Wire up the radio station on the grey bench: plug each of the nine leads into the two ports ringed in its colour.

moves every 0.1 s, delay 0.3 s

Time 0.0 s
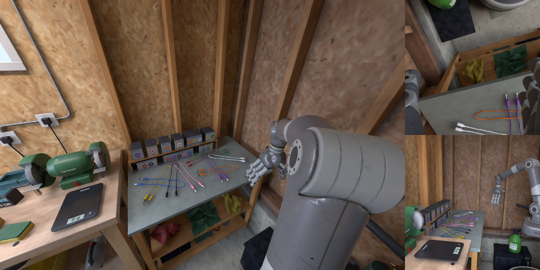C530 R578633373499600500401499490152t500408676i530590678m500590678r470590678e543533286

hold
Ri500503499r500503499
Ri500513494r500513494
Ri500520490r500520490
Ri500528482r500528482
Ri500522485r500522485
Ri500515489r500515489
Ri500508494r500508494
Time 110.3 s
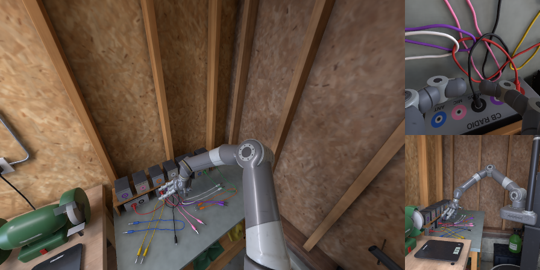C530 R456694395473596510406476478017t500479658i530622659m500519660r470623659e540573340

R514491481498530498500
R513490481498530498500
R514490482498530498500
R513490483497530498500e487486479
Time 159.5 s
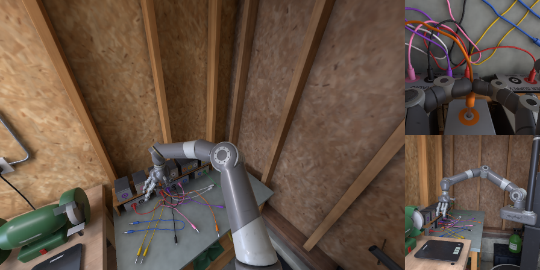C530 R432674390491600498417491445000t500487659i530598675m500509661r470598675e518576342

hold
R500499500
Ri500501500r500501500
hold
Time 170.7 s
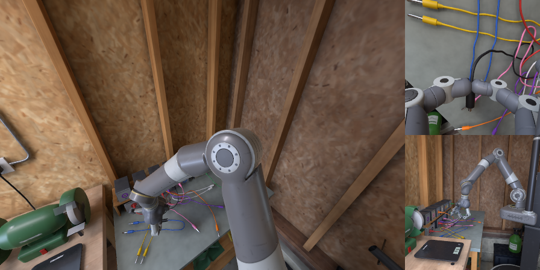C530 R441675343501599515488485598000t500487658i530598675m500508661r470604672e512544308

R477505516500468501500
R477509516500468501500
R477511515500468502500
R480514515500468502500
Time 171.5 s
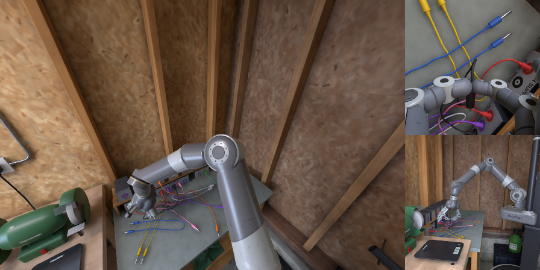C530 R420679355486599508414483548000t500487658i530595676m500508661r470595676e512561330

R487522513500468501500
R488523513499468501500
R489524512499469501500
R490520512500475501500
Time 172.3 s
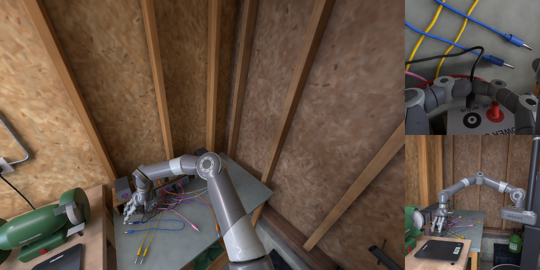C530 R407699368484598487414480452000t500487658i530595677m500508661r470595676e504593347

hold
hold
hold
R497501505501500500500
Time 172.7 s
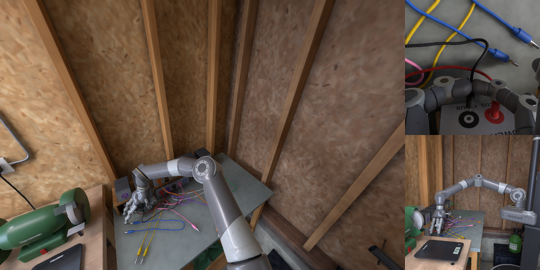C530 R405701371485598485418479447000t500487658i530595677m500508661r470595676e501597348

R493503510t500511493m500482488r500499500
R493504510t500510494m500484490
R496503507500500501500m500485491
R497502507500499500500t500509495m500486492
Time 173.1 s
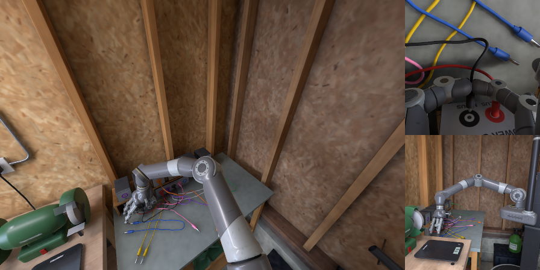C530 R404701372485598486418480447000t500487658i530595677m500508661r470595676e500598348

R497501507500500500500
R498499505500499500500t500508495m500487492
R499497504500499500500
R500495503501499501500
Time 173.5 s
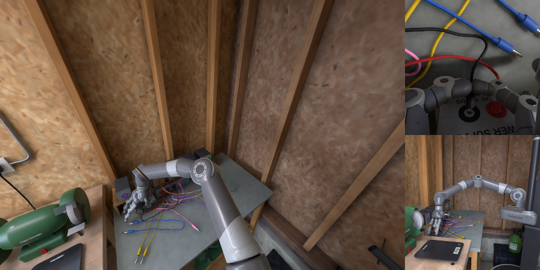C530 R402702375483598488418479447000t500487658i530595677m500508661r470594676e499599348

R500494503502499501500
R500495502t500508495
Rm500488492
hold
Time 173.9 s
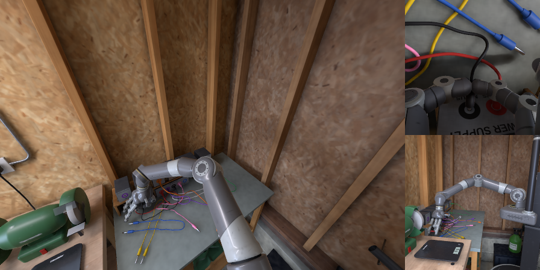C530 R402702376480598493419479445000t500487659i530595677m500508661r470594676e501597348

hold
R498497503502499502500e505501502
R497497505504499503500
R497496507505499504500
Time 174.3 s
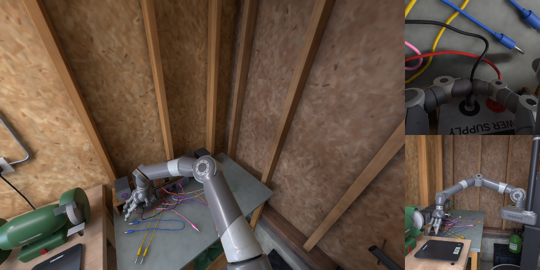C530 R402701376480598493419480445000t500487659i530595677m500508661r470594676e501597348

R496496508505499504500
R495496509504499504500
R496496508504499503500
R496495508
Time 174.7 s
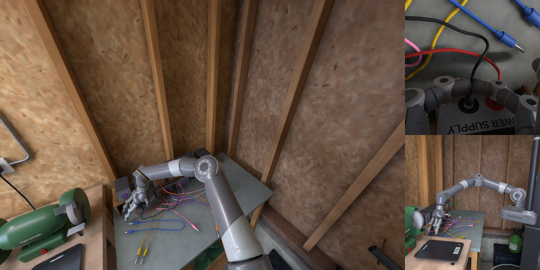C530 R401701376477597497421480443000t500486659i530595677m500508661r470594676e503596348

hold
R497497505
R498498502
R500499501
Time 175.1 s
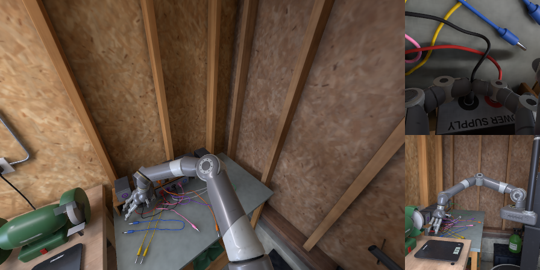C530 R401701378475597500422480441000t500486659i530595677m500508661r470594676e504595349

R500499500501499501500
R500499499
hold
hold
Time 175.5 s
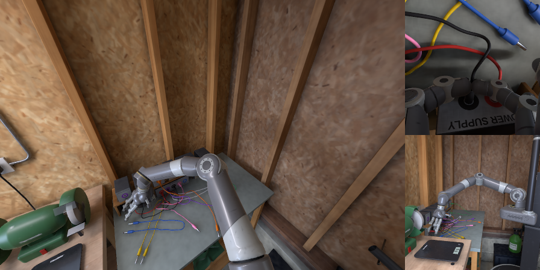C530 R401701377474597501422480441000t500486659i530595677m500508661r470594676e505594348

Rt500507495i500503498m500490493r500503499
Rt500501497i500514492m500498496r500513494
Rt500495499i500522486m500507499r500525485
Rt500493499i500520487m500510499
Rt500493500i500517487m500511501r500516489
Ri500511492m500506501r500510492
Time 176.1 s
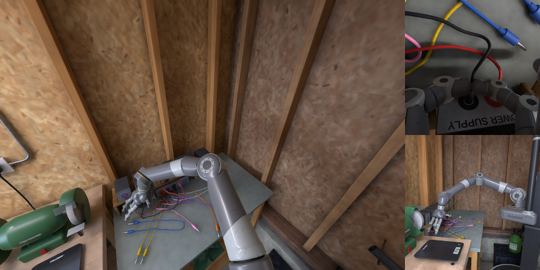C530 R401701377474596501422479440000t500486659i530599675m500509660r470598675e505594348

Rt500498500
hold
R503495496500501500500r500503497
R508486489
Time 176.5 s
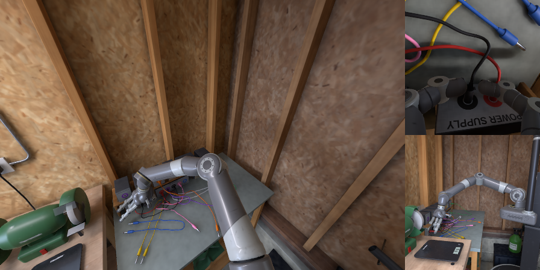C530 R401700377473596501423479440016t500479658i530621659m500519660r470622659e506594348

R513478483500507500500
R517475479500518499500
R519474478499527499500
R520475479499530499500e507460477
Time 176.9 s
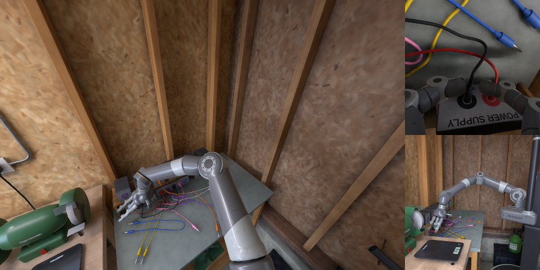C530 R403698374473596502422479441017t500479658i530624657m500519660r470622660e508591347

R522477480499531498500e505463476
R524479480498531498500
R525480481498532499500
R528482483498532499500
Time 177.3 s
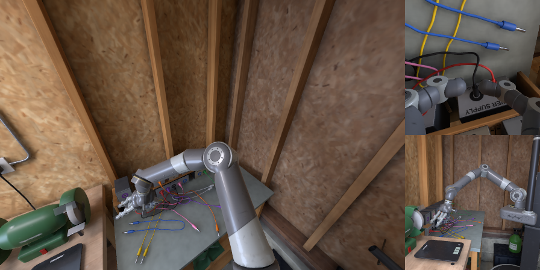C530 R411686366476597511406480473017t500479658i530624657m500519660r470622660e512572339

R530485484498531499500
R532489486498531499500
R533492487497532499500
R535495489497532499500e508485481
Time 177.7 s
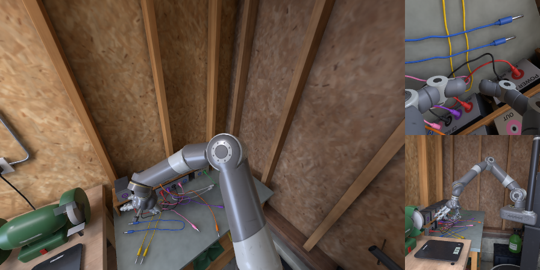C530 R421678358484597518403481516017t500479658i530624657m500519660r470622660e514557326

R536499491498531499500e508488484
R536503493498531500500
R536506496498531500500
R536510498498531500500
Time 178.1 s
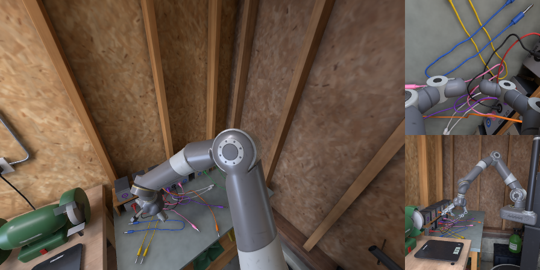C530 R438673351496598520426483565017t500479658i530624657m500519660r470622660e517547315

R535513500498531500500
R534515502498531501500
R533518504498531501500
R531520506498532501500
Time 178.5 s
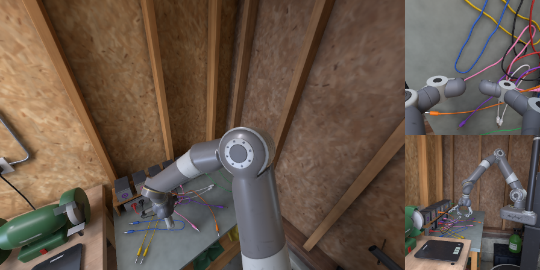C530 R454676349504598518465485593017t500479658i530624657m500519660r470622660e520543309

R528523507499531501500e503508513
R525525509500530501500e503510517
R520524509500527501500e500511516
R512519508500521501500e498510513
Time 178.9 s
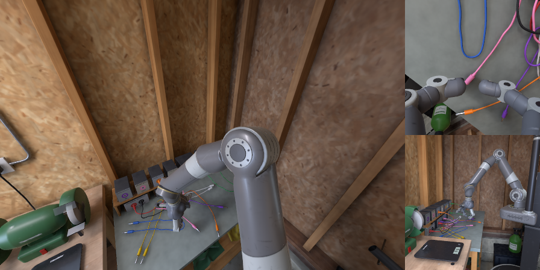C530 R469684351510599511514488598017t500479658i530624657m500519660r470622660e521544311

R505512505500512501500e498507509
R502505502500505500500
hold
hold
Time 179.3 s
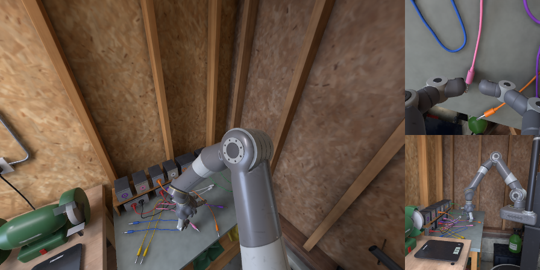C530 R478694354512599506553489584017t500479658i530624657m500519660r470622660e522548317

hold
hold
R503512500500504501500
R505524501500507501500
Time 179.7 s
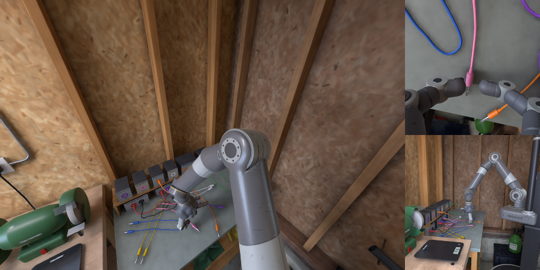C530 R478696355512599505557489582017t500479658i530624657m500519660r470622660e521549319

R504526501499506500500
R502521501500504500500
R502516500
R501511499500501500500t500504500m500496500r500503497
